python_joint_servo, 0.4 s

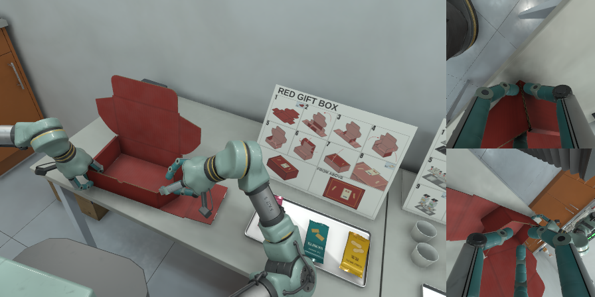R joints 60 37 -28 117 -115 112 119, 436 -95 152, 3 74 -67, -11 67 73, 30, tips 0 -23 146, 20 11 146, -20 12 146. L joints 90 49 -86 124 -134 102 109, 471 197 25, 27 -7 -96, 41 91 5, 6, tips 0 14 142, 8 -7 142, -7 -5 140. Torso joints 189. Base. Camera -19 -334 746, 72 17 -67, 28 -96 6
right.servo_j([1.054, 0.654, -0.491, 2.039, -2.009, 1.957, 2.085])
right.gripper.move(0.030)
right.move_thumb(0.000, -0.023, 0.146)
right.move_index(0.020, 0.011, 0.146)
right.move_middle(-0.020, 0.012, 0.146)
left.servo_j([1.572, 0.861, -1.504, 2.168, -2.342, 1.786, 1.900])
left.gripper.move(0.006)
left.move_thumb(0.000, 0.014, 0.142)
left.move_index(0.008, -0.007, 0.142)
left.move_middle(-0.007, -0.005, 0.140)
torso.move(0.189)
base.move(0.000, 0.000, 0.000)

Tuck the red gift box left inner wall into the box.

right.servo_j([1.042, 0.666, -0.482, 2.039, -1.997, 1.953, 2.068])
right.move_thumb(0.000, -0.024, 0.146)
right.move_middle(-0.019, 0.012, 0.147)
left.servo_j([1.569, 0.881, -1.503, 2.168, -2.357, 1.788, 1.916])
left.gripper.move(0.004)
left.move_index(0.008, -0.008, 0.142)
left.move_middle(-0.006, -0.005, 0.140)
